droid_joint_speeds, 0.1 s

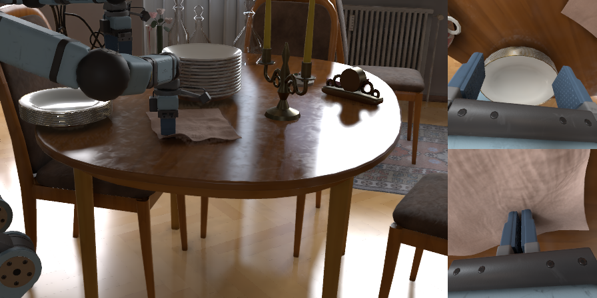R joints 67 47 -84 95 73 -82 74, 603 -303 794, -1 -3 -100, -44 -90 3, 4. L joints 81 14 -82 89 81 -96 73, 590 -8 958, 0 0 -100, 0 -100 0, 94. Torso joints 238. Camera -72 -1656 1315, 50 79 -35, 85 -53 2

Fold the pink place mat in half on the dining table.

[-0.02, 0.03, 0.00, 0.01, -0.01, 0.02, -0.02, 0.93, 0.00, 0.00, 0.00, 0.00, 0.00, 0.00, 0.00, 0.00, 0.000]
